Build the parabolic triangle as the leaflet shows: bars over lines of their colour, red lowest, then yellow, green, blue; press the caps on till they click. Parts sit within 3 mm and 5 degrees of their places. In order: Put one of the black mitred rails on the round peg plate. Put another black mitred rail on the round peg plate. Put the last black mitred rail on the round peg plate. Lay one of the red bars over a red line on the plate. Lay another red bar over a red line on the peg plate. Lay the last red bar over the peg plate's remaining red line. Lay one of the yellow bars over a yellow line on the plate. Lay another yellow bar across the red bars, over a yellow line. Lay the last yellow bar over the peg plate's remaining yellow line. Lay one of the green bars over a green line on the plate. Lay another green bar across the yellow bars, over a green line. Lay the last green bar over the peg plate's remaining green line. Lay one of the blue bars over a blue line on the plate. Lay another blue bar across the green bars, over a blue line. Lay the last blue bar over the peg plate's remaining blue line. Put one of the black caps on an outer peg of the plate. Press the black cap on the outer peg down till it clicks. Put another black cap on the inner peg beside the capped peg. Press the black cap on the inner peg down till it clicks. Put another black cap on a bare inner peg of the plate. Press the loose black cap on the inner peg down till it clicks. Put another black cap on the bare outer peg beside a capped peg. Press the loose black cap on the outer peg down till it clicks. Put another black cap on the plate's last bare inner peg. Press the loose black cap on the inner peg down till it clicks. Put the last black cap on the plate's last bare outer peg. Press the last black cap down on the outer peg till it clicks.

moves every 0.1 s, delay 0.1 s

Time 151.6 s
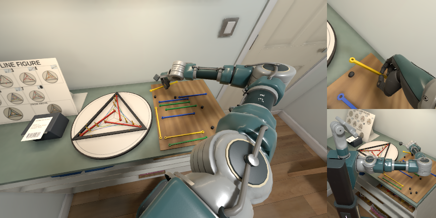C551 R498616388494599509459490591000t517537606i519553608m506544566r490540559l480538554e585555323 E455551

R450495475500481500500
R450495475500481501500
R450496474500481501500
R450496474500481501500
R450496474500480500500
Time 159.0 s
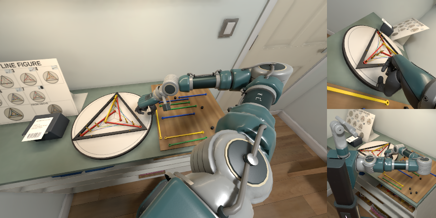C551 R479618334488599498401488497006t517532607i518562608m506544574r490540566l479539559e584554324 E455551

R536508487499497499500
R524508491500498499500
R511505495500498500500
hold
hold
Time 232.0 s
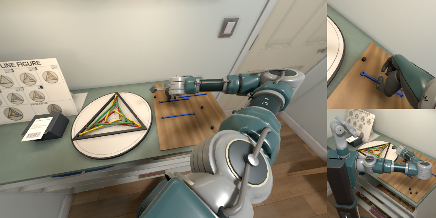C551 R508619369497599510488489599005t517532606i518562608m507543574r490540566l479539560e590556318 E455551

R519505496500505499500e511504486
R507502498
hold
hold
hold
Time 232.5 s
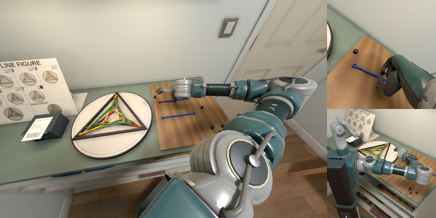C551 R515621368498599510494489599005t517532606i518562608m507543574r490540566l479539560e595559312 E455551

R500506500
R501512501500499500500
R501514500
R500512499
R499509499
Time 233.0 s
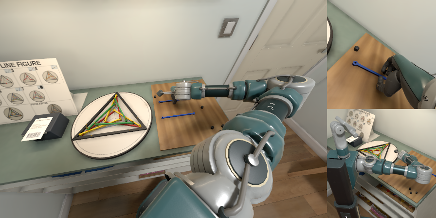C551 R515626369498599510493490599005t517532606i518562608m507543574r490540566l479539560e594558313 E455551

R500506499
R500503499
hold
hold
Rt500504501i500495500
hold
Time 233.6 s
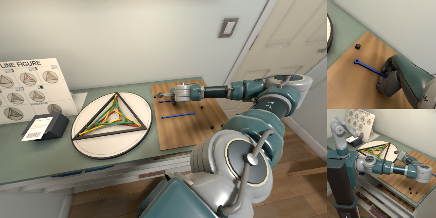C551 R515628369498599510493490599005t517532606i518562608m507543574r490540566l479539560e594558314 E455551

Rt500504500i501495500
Rt500503500i501495500
Ri501495500
Ri500495499
Rt500500499i500497498m500501499
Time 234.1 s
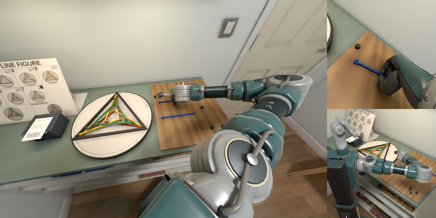C551 R515628369498599510493490599000t517536607i519554609m507543575r490540566l479539560e594558314 E455551

Rt501508495i502491494m500500497r500500498l500500498
Rt502514490i503486489r500500497
Rt502516490i503485489m500500497l501500497
Rt502517490i502483489m500500497r500500497
Rt503517490m500500497r500500497l501501498
Rm500500497l501500498
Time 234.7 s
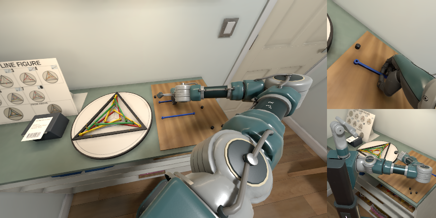C551 R515628369498599510493490599000t517537605i519553608m507543570r490540563l479539557e594558314 E455551

Ri504483488m500500497r500500497l500500498
hold
Rm500500498l501498499
hold
hold
Ri504483487
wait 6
R500498499
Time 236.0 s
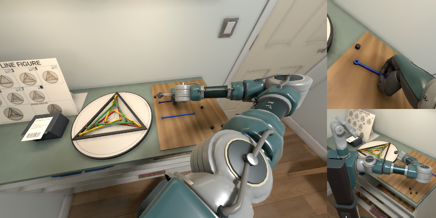C551 R515628369498599510493490599000t517537606i519553608m507543566r491540559l480538554e594558314 E455551

R500495498
R500491499
R499488499
R499486499
R500485498
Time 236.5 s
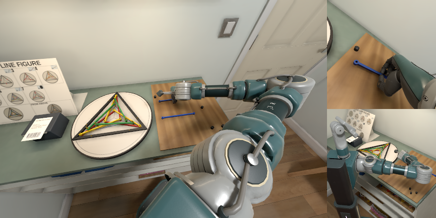C551 R515625369498599510493490599000t517537606i519553608m507543566r491540559l480538554e594558313 E455551

R500486498
R500488499
R500493499
R499497499
R499499499
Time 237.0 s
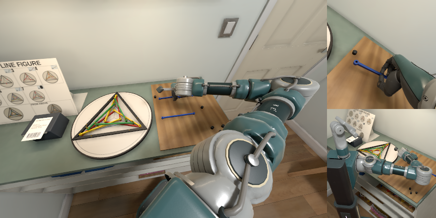C551 R515619368498599510493490599000t517537606i519553608m507543566r491540559l480538554e595558311 E455551

hold
R498499499
R491497501500498500500
R480494504500494500500
R463492507500489500500
R450492509501485500500
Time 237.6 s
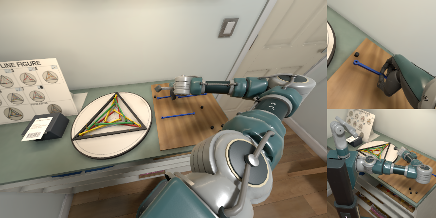C551 R511618369498599510489490599000t517537606i519553608m507543566r491540559l480538554e593558314 E455551

R443493507501482500500
R442493504500482501500
R442493499500482501500
R442494496500481500500e463488525
R443495492500480500500e461488523
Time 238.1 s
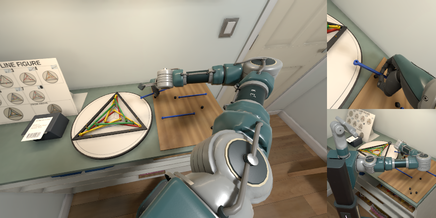C551 R483615372494599509461490591000t517537606i519553608m507543566r491540559l480538554e577552330 E455551

R444494489500481501500e461488520
R445495483500481501500e463490517
R446496480500481501500e462491515
R447497476500481501500e461493513
R449497473500481501500e460494511
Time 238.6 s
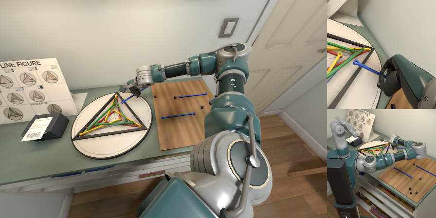C551 R455613366492600506432490573000t517537606i519553608m507543566r491540559l480538554e556546340 E455551

R451497469500481500500e461495509
R453497467500481500500e461493506
R455499463500482501500e461494504
R459499464500484501500
R469502470500488501500
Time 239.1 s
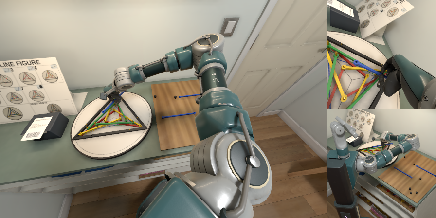C551 R430612350490599502412490546000t517537606i519553608m507543566r491540559l480538554e536542345 E455551

R481504480500492501500
R491503489500496500500
R497501495500498500500
hold
hold
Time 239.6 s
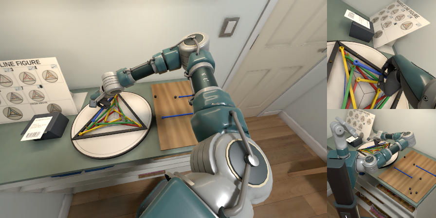C551 R420613341490599500406490534000t517537606i519553608m507543566r491540559l480538554e527542345 E455551

hold
R500501498
R499503498
R499504498
R500503499
